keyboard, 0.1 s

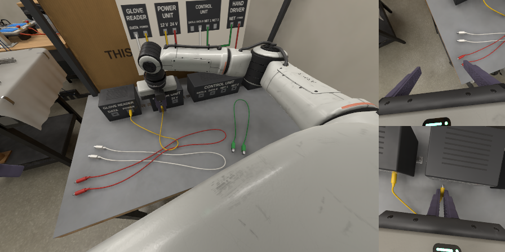R -124 407 420, -8 97 24, 95 0 32, 11. L -460 284 89, -1 97 26, 100 0 6, 128. Base. Head -29 52. Camera 456, 0 79 62, 100 0 0

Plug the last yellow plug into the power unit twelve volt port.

R> w1 x11
